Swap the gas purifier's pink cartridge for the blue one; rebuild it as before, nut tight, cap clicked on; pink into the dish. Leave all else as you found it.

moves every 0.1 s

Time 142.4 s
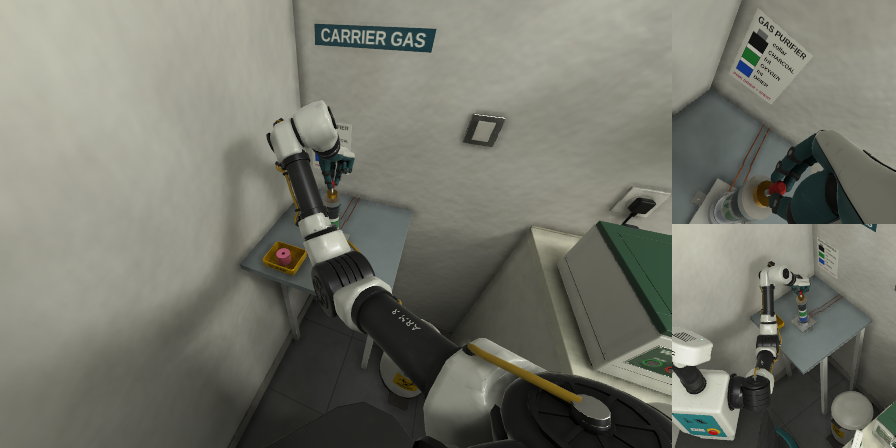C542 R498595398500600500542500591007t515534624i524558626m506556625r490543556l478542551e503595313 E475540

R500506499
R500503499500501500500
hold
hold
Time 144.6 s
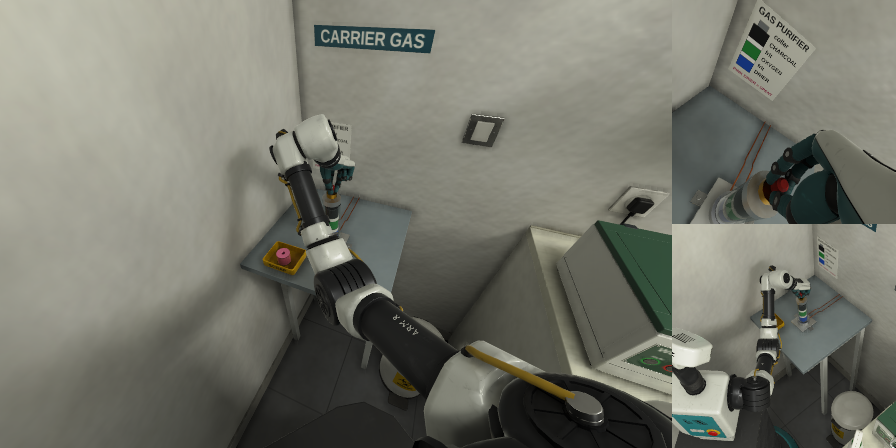C542 R498601398500600501543499590000t516537624i529553625m506551623r490543556l478542551e504599313 E475540

R499499499t502507498i495497499m500501500
R500498499t503497501i499502500m500503501
Rt503495501i500503500m501505501
Rt502494500i500504500m501507501
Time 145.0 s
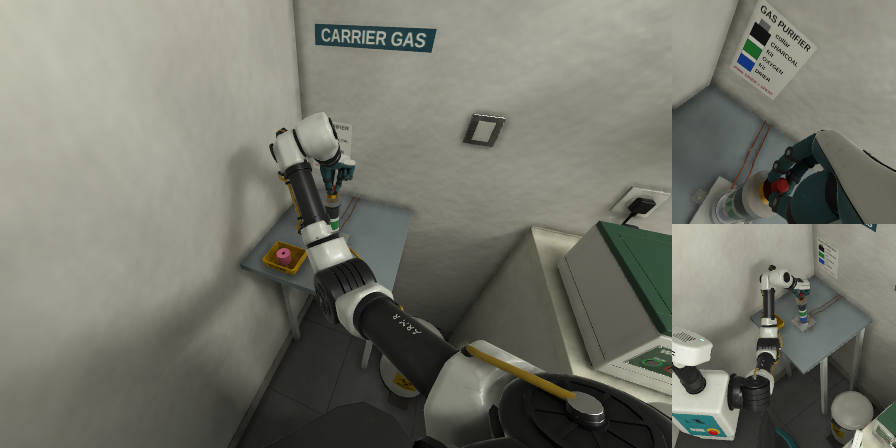C542 R499601397500600500543500590005t516534624i528556625m506552623r490543556l478542551e504598312 E475540

R500497499t500491499i499511499m501514501r500500503l500498504
R499492500t499494500i497511499m500514501r500499504l500499503
R498486500t499498500i497507500m500507501r500498507l501498505
R497483499i498501501m500501501r500499504l501500503
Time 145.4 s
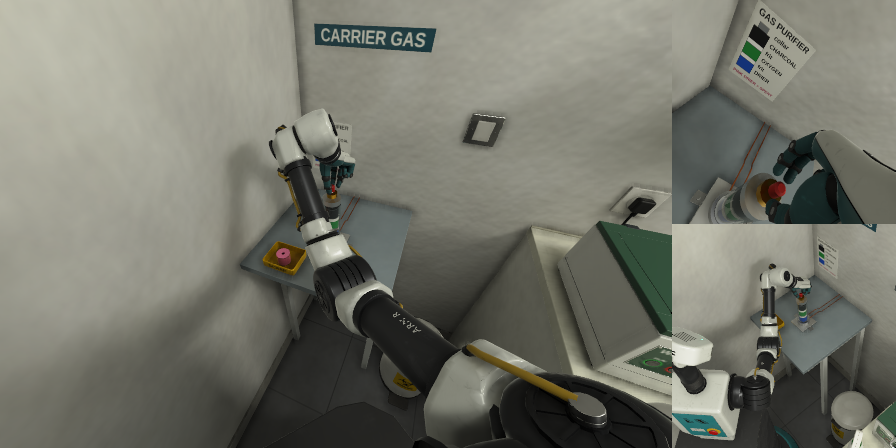C542 R498599398500600500543500591025t516527624i525567625m506567625r490542559l478540554e504597313 E475540

R498484498i499498500r500501503l500500503
R499490498t499501500i499498500r500500502l500500502
Rm500499500r500500502
R500498499l501500501
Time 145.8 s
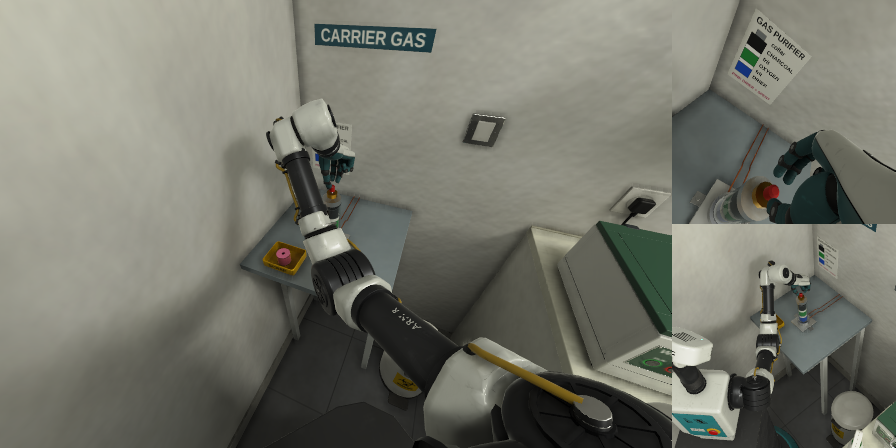C542 R498595398500600500542500591023t515528624i524566625m507566625r490541564l478540558e503594314 E475540

Rr500499501l501500501
Rr500499501
Rt500504500i500495500m500495500r500499501l500499501
R499499498
Rt500504500i500495500m500495500
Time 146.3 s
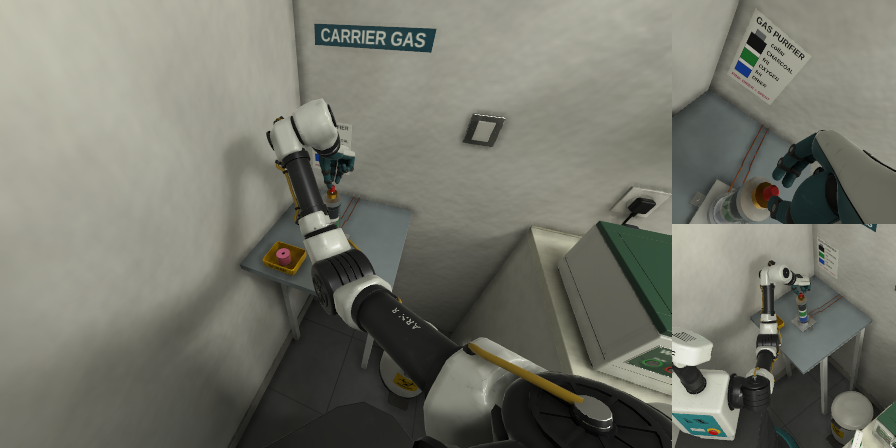C542 R498595398500600500543500591014t515532624i523561625m507561625r490540566l478539559e503594314 E475540

Rt500504500i500495500m500494500
Ri500495500m500495500
Rt500504500i500495500m500494500
R500500499t500504500i500495500m500494500
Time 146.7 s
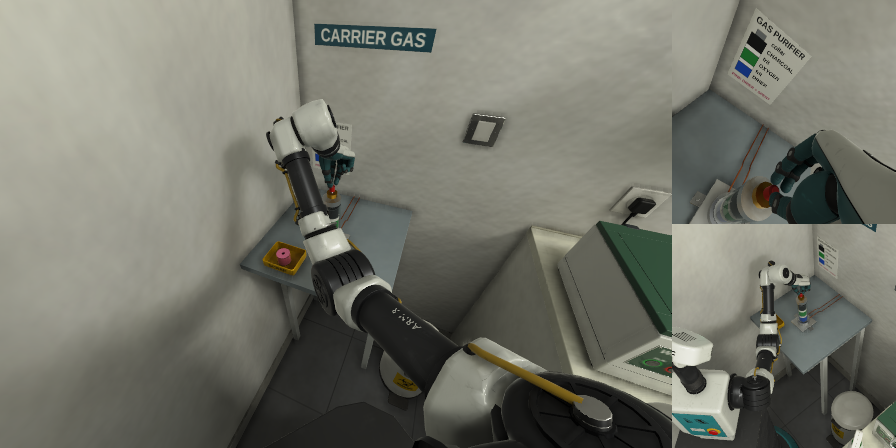C542 R498595398500600500543500591004t515536624i524556626m507554626r490540566l478539559e503595314 E475540

R500503499t500504500i500495500
R500506498t500504500i500496499
R498508498t500504500i500497500
R497510498t500504500i500499500
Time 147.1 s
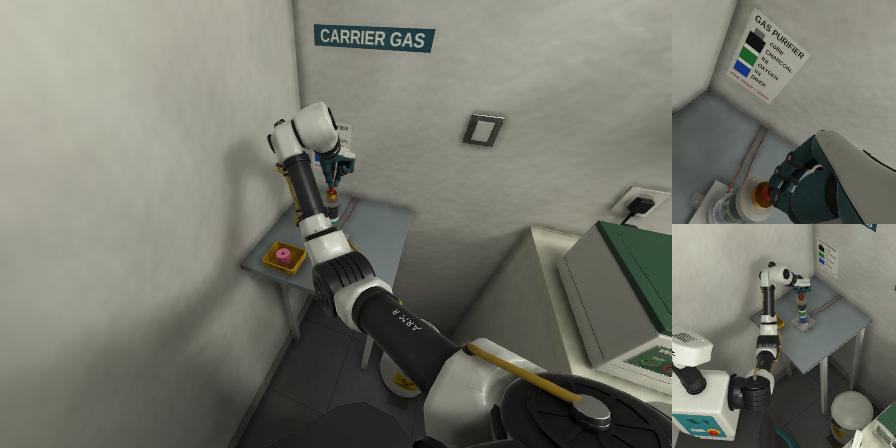C542 R498596398500600501543499590000t516539625i524552626m506550625r490540566l478539559e503595314 E475540

R497513499t500507498i499497499m500497499
R497514499t500509497i499495498m500496498r500500499l501501499
Rt500509497i499494498r500501498l501501498
Rt501510497m499497499r500500497
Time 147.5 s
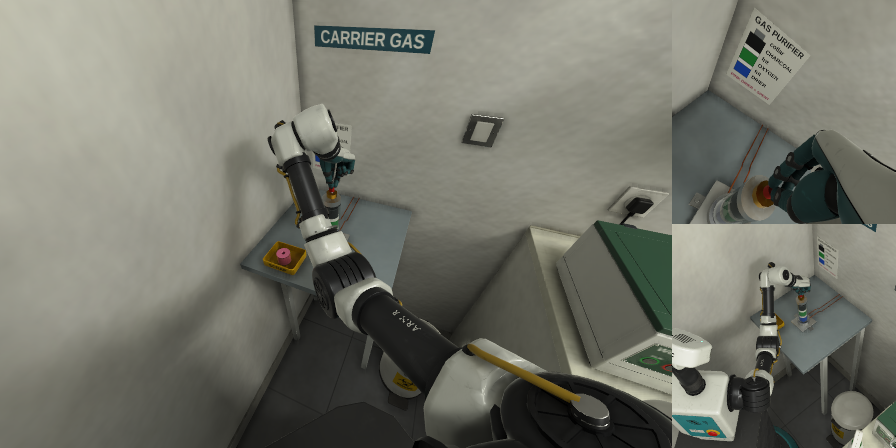C542 R498596399500600502543498590000t515541624i524551626m506548624r490540565l479540558e503596315 E475540

R498513500t501511496i498493498r500500497l500500498
hold
Rt501513495i497493497m500496498r500501498l500500499
R499516500t502514495l500500499
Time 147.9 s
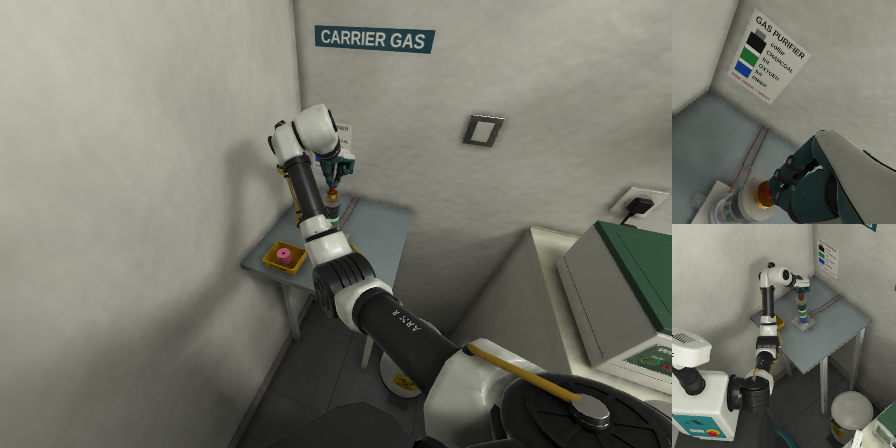C542 R498596399500600502543499590000t515542624i524549625m506547623r490540562l479540556e504596315 E475540

R499519500t501512496m500496499
R499522500
R499525500t501514495i498492497m500495498
hold
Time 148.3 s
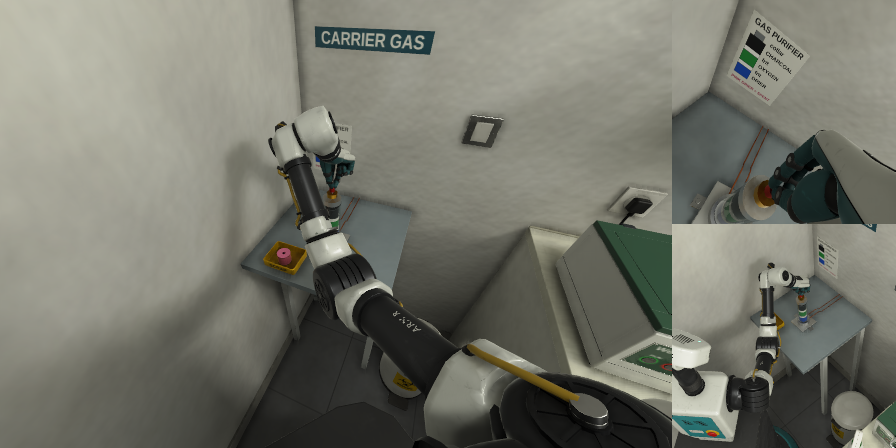C542 R498597399499600503543498590000t516543623i524551626m506547624r490541561l478540556e504597315 E475540

R499525501t502515494i497491496m499494497r500500499l500501499
Rt501510497i498494498m499496499
Rt500505499i498496498m500499500r500500501l501500500
hold
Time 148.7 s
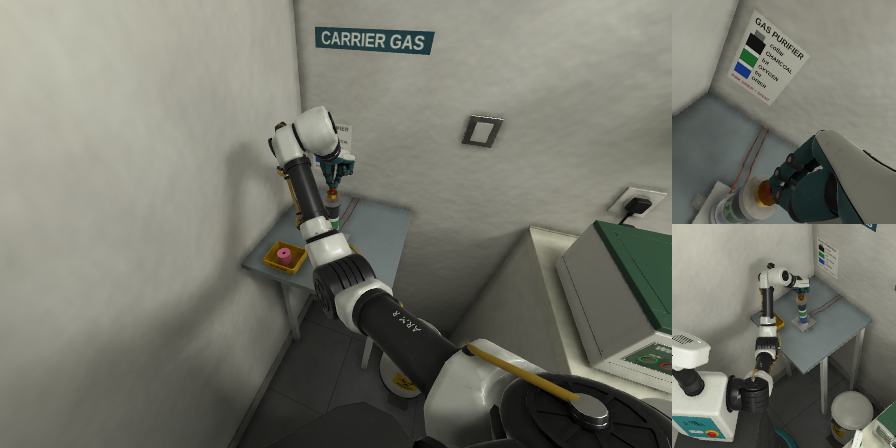C542 R498597400499600503543498590000t515543623i524551626m505547624r490541561l479540555e504597316 E475540

R500520502
R500512502
R500504502t500506498i498493498m500498500l500500501
R500496501t501508497m500497499
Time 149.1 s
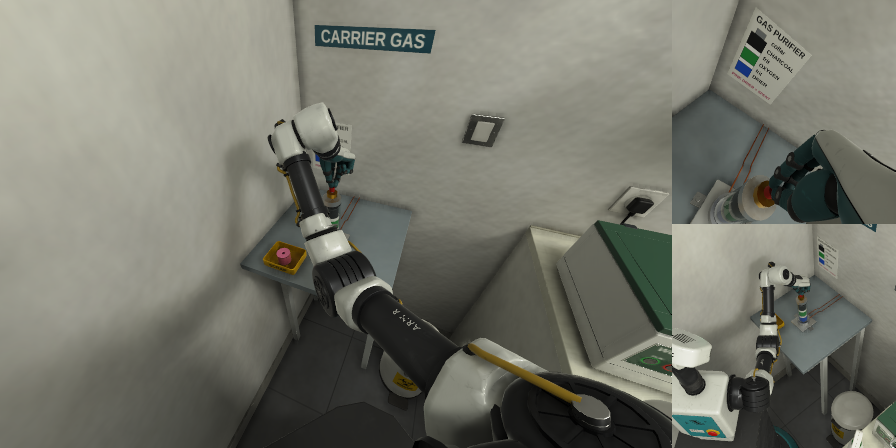C542 R498596399500600501543499590000t515542624i524551626m506547624r490541562l479540556e504595315 E475540

R499493499t501510496
Rt501511496i498494498m500497498
Rt501512495i498493497m500496497r500500499l500500499
Rt501513495
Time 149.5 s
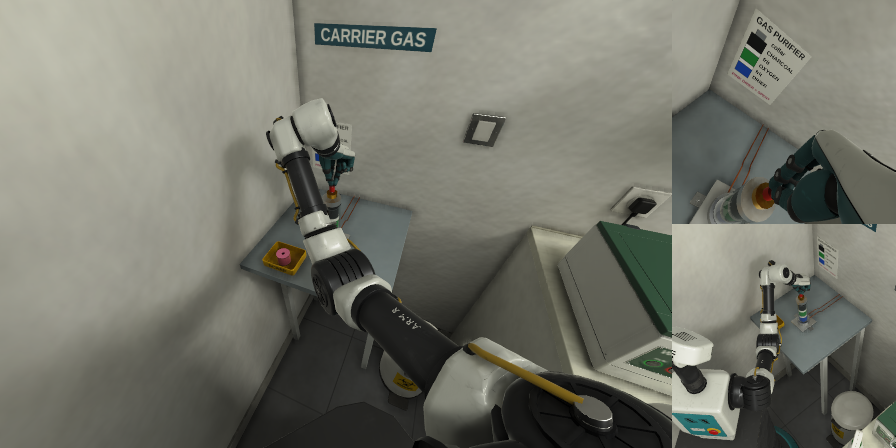C542 R498595398500600500543500591000t516543624i523550626m506548624r490541562l478540556e503594314 E475540

Rt501514494i498492496m499495497
Rt501515494
Rt501516493i498491496m499494496r500500499
R500499500t502517493l501500499
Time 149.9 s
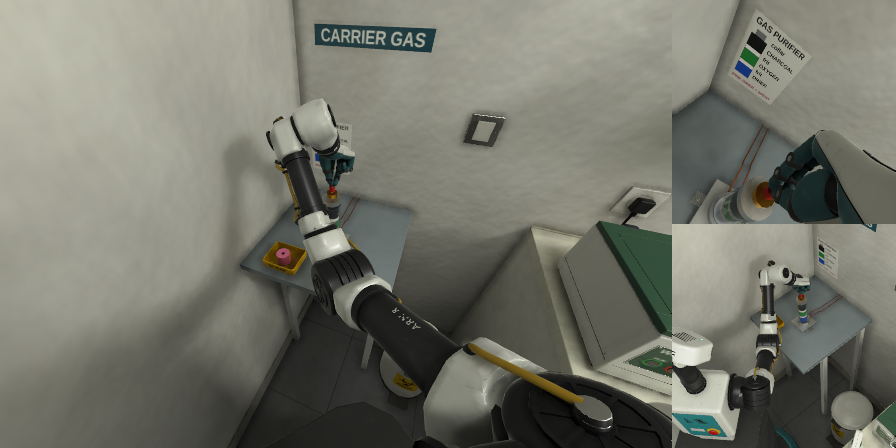C542 R498595398500600500543500591000t516544623i524550625m506548624r490541561l478540555e503594314 E475540

R500499499t501509497i498495498m500497499r500500497l501501498
Rt499500500i499499500m500501501l501501498
Rr500501498l500501498
Rr499501500l500500499
Rr499500501l500500501
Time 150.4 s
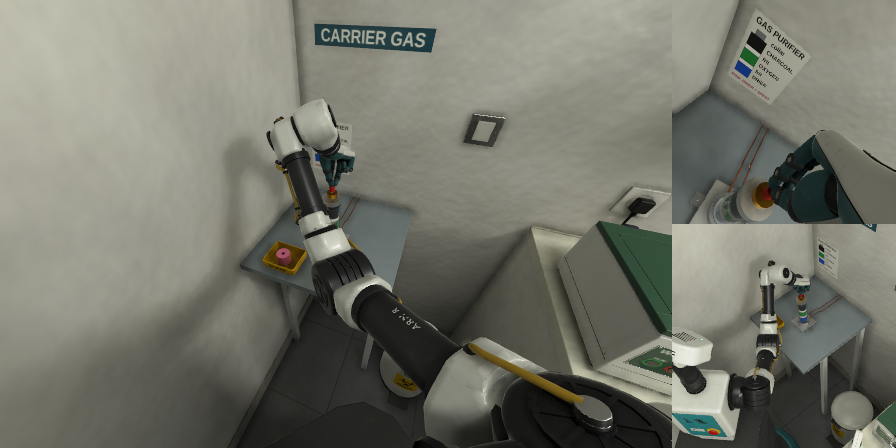C542 R498595398500600500543500591000t516542624i524551626m506549625r490542559l479541553e503594314 E475540

Rm500501500
Rt500497500i500503500m500505501r500500502
R500497499t499489500i501512501m500513501r500500503l500500502
Rt499484500i501516500m500518501r500500504l501498504
Rt500487500i500514499
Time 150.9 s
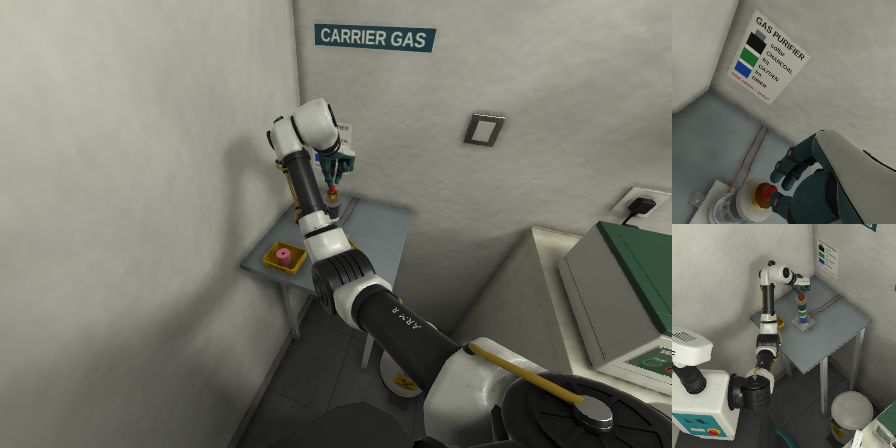C542 R498595398500600500543500591013t515533624i525561626m506561625r490541562l478540556e503594314 E475540

Ri499507499r500500502l501499503
Rt500498501r500500502l500500502
hold
R499499498
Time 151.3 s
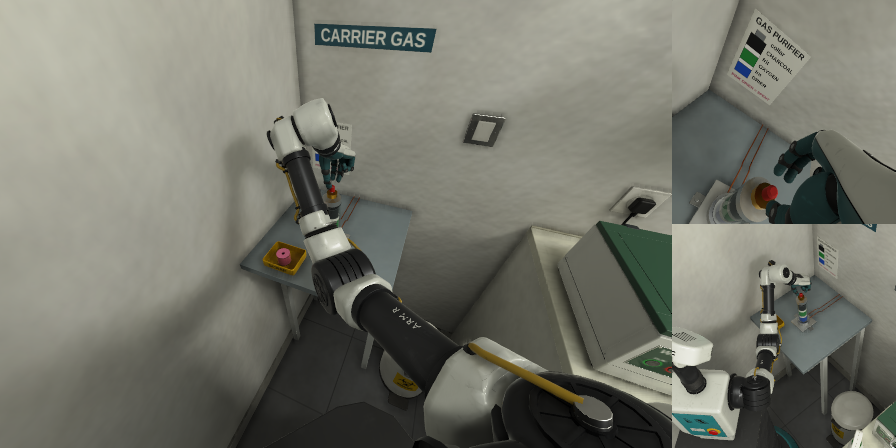C542 R498595398500600500543500591027t515526625i524568625m506568626r490541565l479539559e503594314 E475540

R499504498r500499501
R499509497
R499512497
R499511497
